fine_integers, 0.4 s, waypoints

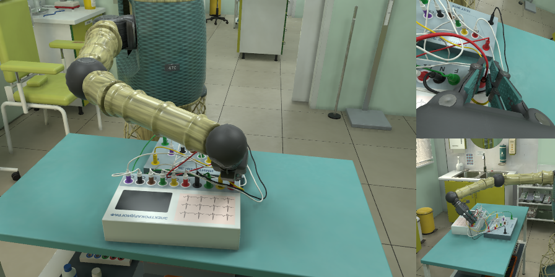R 831 54 123, -63 31 -72, 44 90 0, 12. Camera 1601 -225 664, -85 23 -48, 25 97 2
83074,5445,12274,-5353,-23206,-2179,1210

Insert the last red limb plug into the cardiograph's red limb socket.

83445,5176,12222,-5388,-23396,-2171,31
